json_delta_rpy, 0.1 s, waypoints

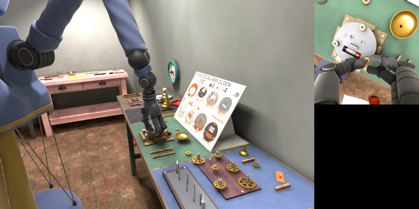R 58 -846 851, 12 0 -99, -57 -82 -7, 4, tips 0 -14 159, 15 15 161, -15 11 160. Base. Camera -760 -1134 1281, 90 29 -32, 29 -96 -6

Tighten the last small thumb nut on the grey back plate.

{"arm": {"position": {"x": 2.3, "y": 1.6, "z": -0.7}, "rotation": {"roll": 2.0, "pitch": 0.2, "yaw": -16.6}, "grip": 0.01, "thumb": {"thumb_x": 0.0, "thumb_y": 2.1, "thumb_z": -1.6}, "index": {"index_x": 0.0, "index_y": -3.7, "index_z": -1.3}, "middle": {"middle_x": 0.0, "middle_y": -2.5, "middle_z": -0.5}}}
